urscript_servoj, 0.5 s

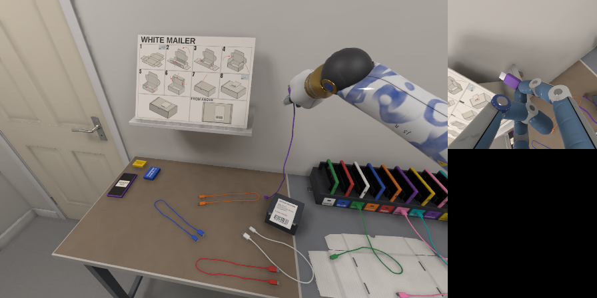R joints 65 43 118 91 103 -60 39, 615 59 496, 85 14 -51, -49 -15 -86, 10, tips 0 28 101, 6 -1 143, -6 0 143. Torso joints 532. Base. Camera 27 166 721, 79 13 -60, 17 -99 0
servoj([1.1309, 0.7463, 2.0585, 1.5962, 1.8044, -1.0545, 0.6781])
rq_move(236)
set_thumb([0.000, 0.028, 0.101])
set_index([0.006, -0.001, 0.143])
set_middle([-0.006, 0.000, 0.143])
set_torso([0.532])
set_base([0.000, 0.000, 0.0000])

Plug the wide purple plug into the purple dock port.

servoj([1.3724, 0.6384, 2.3041, 1.5595, 1.7989, -1.2175, 0.8462])
rq_move(255)
set_thumb([0.000, 0.027, 0.101])
set_index([-0.002, -0.001, 0.139])
set_middle([0.002, -0.001, 0.140])
